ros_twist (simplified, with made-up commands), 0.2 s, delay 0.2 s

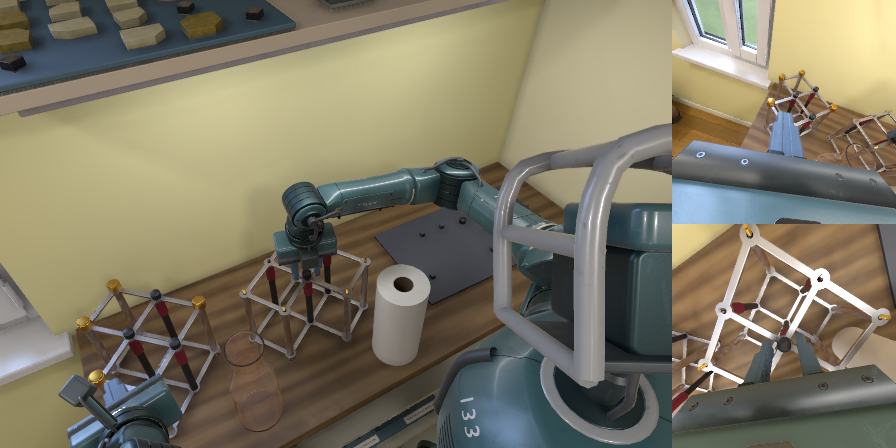R 505 -190 184, 12 -11 -99, -69 -72 0, 32. L 537 205 317, 82 -30 -49, -34 -94 1, 0. Base. Camera 123 308 906, 38 -62 -69, -85 -52 -1

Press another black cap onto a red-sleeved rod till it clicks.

right_twist: {linear: {x: -0.004, y: -0.002, z: 0.070}, angular: {x: 0.00, y: 0.00, z: 0.00}}
right_gripper: {position: 0.032}
left_twist: {linear: {x: 0.000, y: 0.000, z: 0.000}, angular: {x: 0.00, y: 0.00, z: 0.00}}
left_gripper: {position: 0.000}
cmd_vel: {linear: {x: 0.000, y: 0.000}, angular: {z: 0.00}}
